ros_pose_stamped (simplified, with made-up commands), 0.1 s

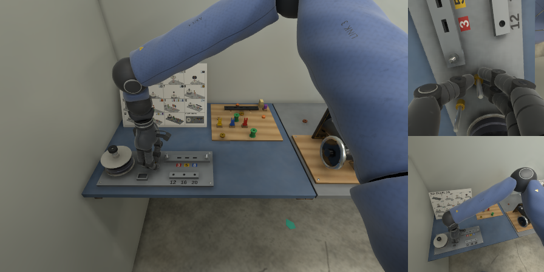R 614 145 35, -4 1 -100, -94 35 4, 5, tips 0 -14 176, 15 12 178, -15 13 178. Base. Head -5 43. Camera 139 -9 595, 73 -7 -68, -9 -100 0
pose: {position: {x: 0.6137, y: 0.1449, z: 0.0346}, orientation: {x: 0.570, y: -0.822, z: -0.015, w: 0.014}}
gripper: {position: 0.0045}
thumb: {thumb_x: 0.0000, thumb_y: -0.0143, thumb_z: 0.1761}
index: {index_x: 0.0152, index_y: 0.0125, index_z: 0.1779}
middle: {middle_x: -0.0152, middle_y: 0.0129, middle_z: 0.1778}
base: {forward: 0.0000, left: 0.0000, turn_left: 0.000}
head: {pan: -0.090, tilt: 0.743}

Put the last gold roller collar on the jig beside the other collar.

pose: {position: {x: 0.6137, y: 0.1451, z: 0.0345}, orientation: {x: 0.570, y: -0.822, z: -0.015, w: 0.014}}
gripper: {position: 0.0053}
thumb: {thumb_x: 0.0000, thumb_y: -0.0153, thumb_z: 0.1761}
index: {index_x: 0.0152, index_y: 0.0135, index_z: 0.1779}
middle: {middle_x: -0.0152, middle_y: 0.0139, middle_z: 0.1778}
head: {pan: -0.090, tilt: 0.746}
